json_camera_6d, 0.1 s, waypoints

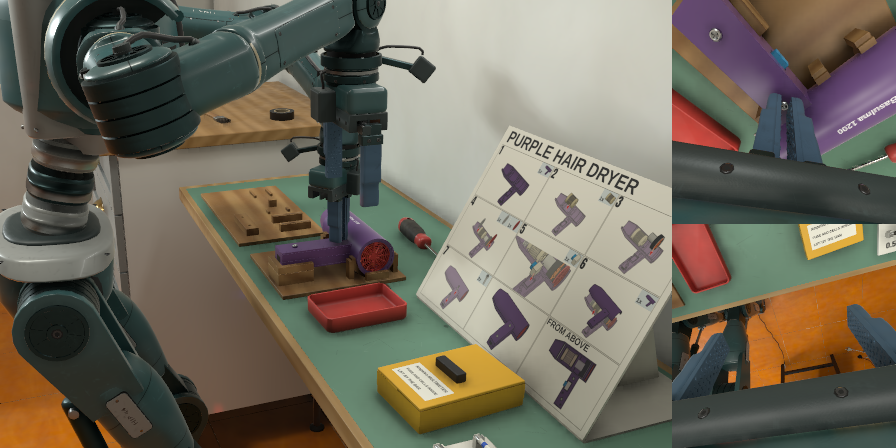R 17 -51 982, 0 94 34, 34 32 -88, 110. L 4 16 1358, 0 94 34, 53 -28 80, 7. Base. Camera 543, 0 -94 -34
{"right": {"position": [0.017, -0.051, 0.982], "rotation": [0.942, -0.116, 0.316, 0.337, 0.323, -0.884], "gripper": 0.110}, "left": {"position": [0.004, 0.016, 1.358], "rotation": [-0.846, -0.184, 0.501, 0.534, -0.284, 0.797], "gripper": 0.007}, "base": [0.000, 0.000, 0.000]}

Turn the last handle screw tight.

{"right": {"position": [0.018, -0.051, 0.983], "rotation": [0.942, -0.112, 0.318, 0.337, 0.321, -0.885], "gripper": 0.110}, "left": {"position": [0.004, 0.016, 1.359], "rotation": [-0.796, -0.209, 0.568, 0.605, -0.267, 0.750], "gripper": 0.000}, "base": [0.000, 0.000, 0.000]}
